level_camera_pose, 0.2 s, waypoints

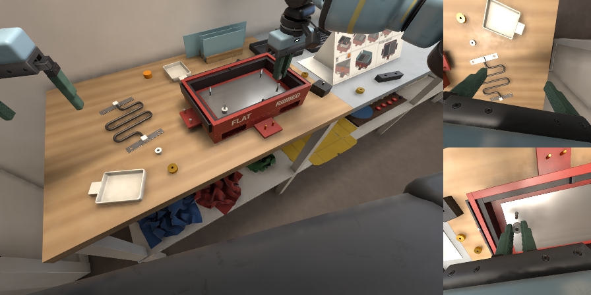R 178 320 501, 0 100 1, -86 1 -50, 16. L -336 230 253, -1 100 0, -97 -1 -24, 110. Base. Head -14 55. Camera 422, 0 82 57, 100 0 0
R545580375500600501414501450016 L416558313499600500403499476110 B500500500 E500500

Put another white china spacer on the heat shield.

R545581374500600501414500450000
